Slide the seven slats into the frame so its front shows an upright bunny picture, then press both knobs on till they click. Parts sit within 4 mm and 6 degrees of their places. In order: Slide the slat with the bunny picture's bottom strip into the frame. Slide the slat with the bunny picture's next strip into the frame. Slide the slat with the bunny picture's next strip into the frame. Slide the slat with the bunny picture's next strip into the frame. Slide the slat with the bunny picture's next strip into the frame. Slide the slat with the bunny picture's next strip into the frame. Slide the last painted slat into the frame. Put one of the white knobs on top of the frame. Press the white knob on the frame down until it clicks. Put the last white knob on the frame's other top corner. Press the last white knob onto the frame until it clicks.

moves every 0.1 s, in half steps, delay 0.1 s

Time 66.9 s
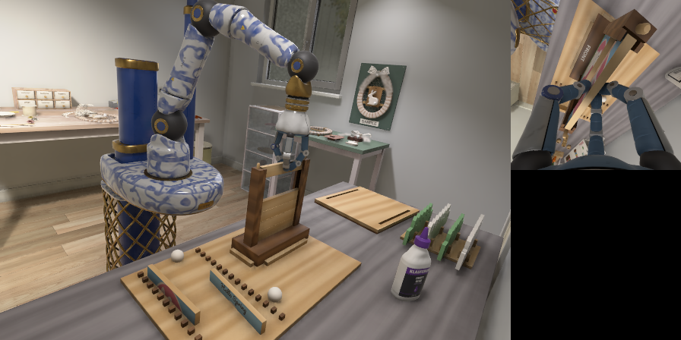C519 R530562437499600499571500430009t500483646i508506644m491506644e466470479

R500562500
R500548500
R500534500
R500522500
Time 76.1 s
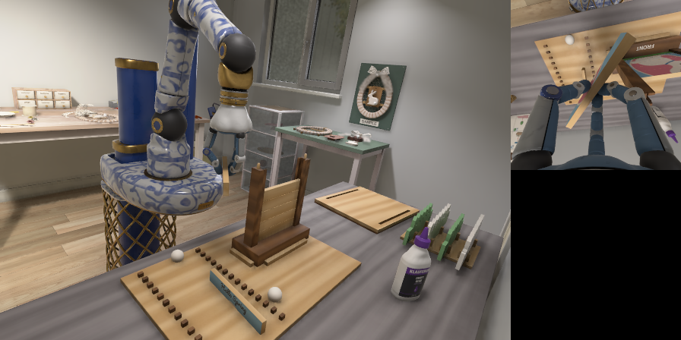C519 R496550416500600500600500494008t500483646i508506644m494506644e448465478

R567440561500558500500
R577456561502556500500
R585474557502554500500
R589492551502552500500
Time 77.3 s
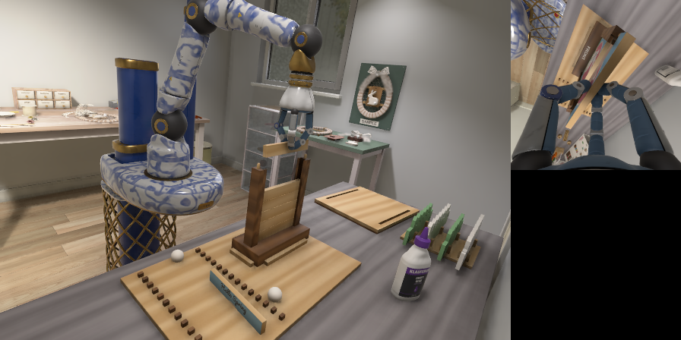C519 R531544439501600501572500430008t500483646i507506644m493506644e461468480

hold
hold
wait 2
R494504491499502502500
R490508486
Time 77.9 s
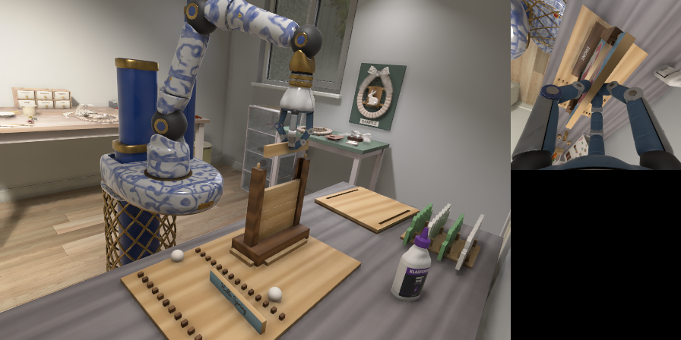C519 R530544438500600500571500430008t500483646i507506644m493506644e461468480

R493516487500502500500
R497524495
R498530499
R500530500
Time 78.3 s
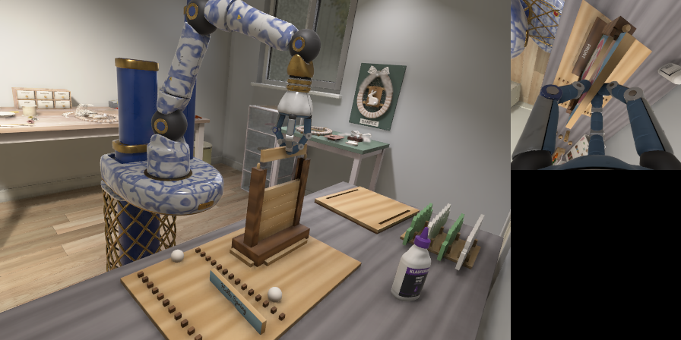C519 R529548437500600500571500429008t500483646i507506644m493506644e462468479

R500530500
R500534500
R500544498
R500554498
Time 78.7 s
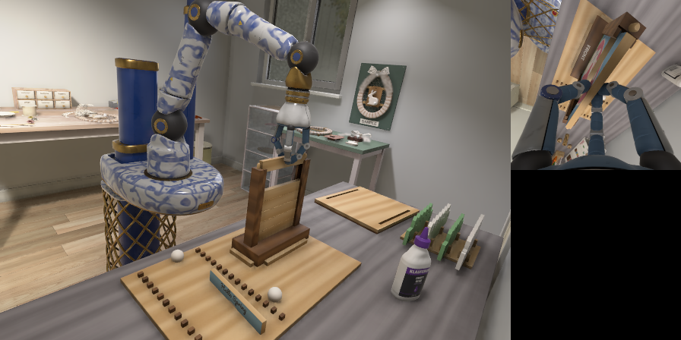C519 R529556437500600500571500429008t500483646i507506644m493506644e464469479

R500548500
R500534500
R500524500
R500516500m503493497
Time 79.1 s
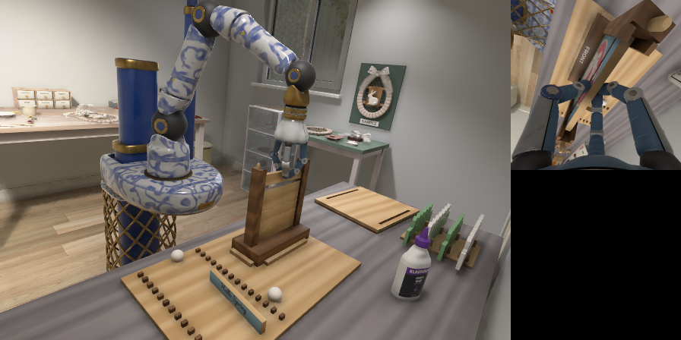C519 R529565436500600500571500429008t500483646i507506644m493506644e467470478

R500510500
hold
hold
Rt500507497i497495497m503495497
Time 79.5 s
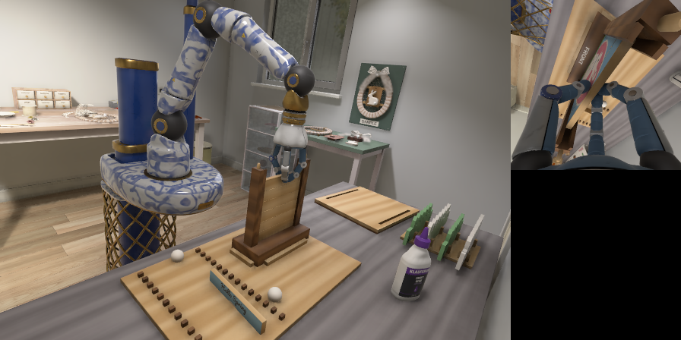C519 R530566437500600500571500429007t500483646i507506644m493506644e467470478

Rt500502499i499498499m501498499
Rt500499500i501500500m499500500
Rt500499500i501501500m499501500
Rt500499500i502501500m498501500
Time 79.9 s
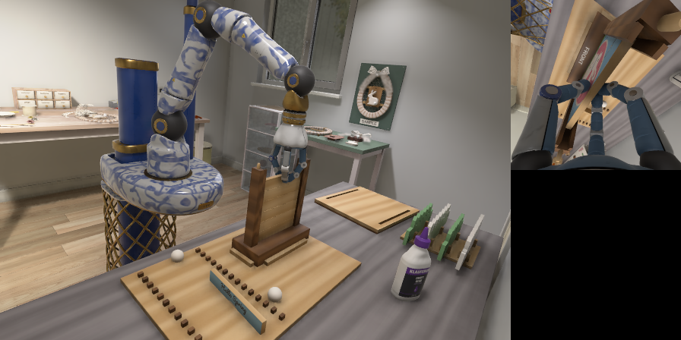C519 R530567436500600500571500429010t500481646i508507644m493507644e467470478

Rt500498500i503501500m497501500
Rt500494500i508504501m492504501
Rt500492500i510505502m489505502
Rt500496500i510504502m489504502
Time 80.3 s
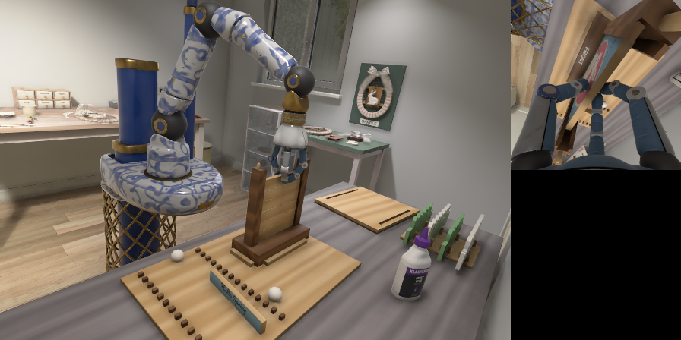C519 R529567436500600500571500429020t500477646i513509644m488509644e467470478

Ri507502502
R500498500i504501501m496501501
R500490500i502501501m498501501
R500482500
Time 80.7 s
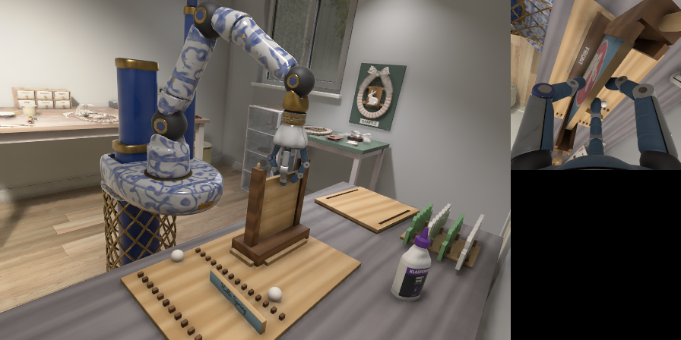C519 R530566437500600500571500429034t500474646i521512646m479512646e467470478

R499466496
R499450490500496500500
R499438463500476502500
R497436433500454502500
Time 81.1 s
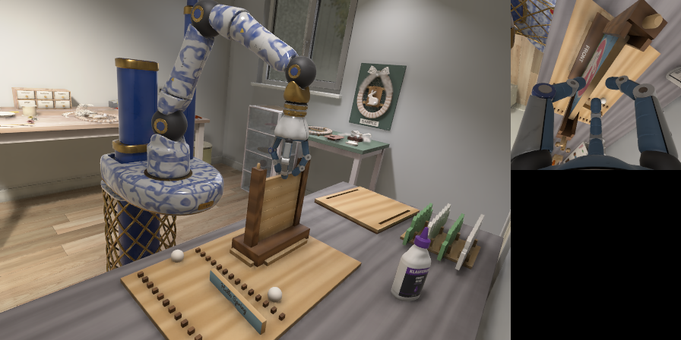C519 R529558435501600500573500432035t500474646i522513646m478513647e465469477

R493454409500440500500e520514472
R487476400500434500500
R483510401500432500500
R478542405498434500500
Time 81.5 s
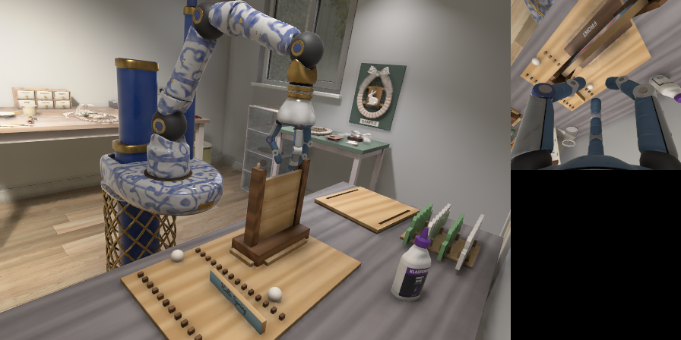C519 R527550416500600501595500469035t500474646i522513646m478513647e469473469

R471564417498440500500
R465574426498444500500
R458580434498448500500
R452582440498450500500
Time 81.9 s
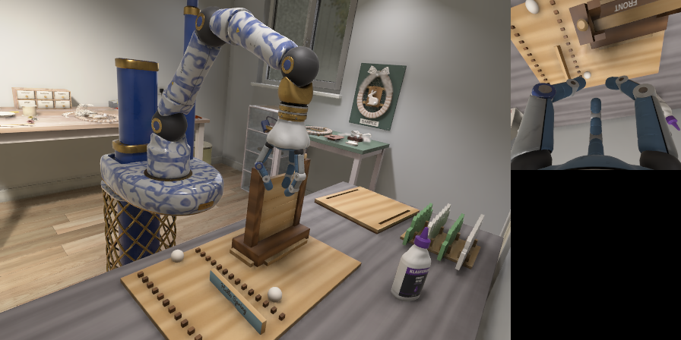C519 R521564398500600500599500513035t500474646i522513646m478513647e472478458

R445580448500454500500
R439582454500456500500
R438582458498456499500
R439580462498458499500
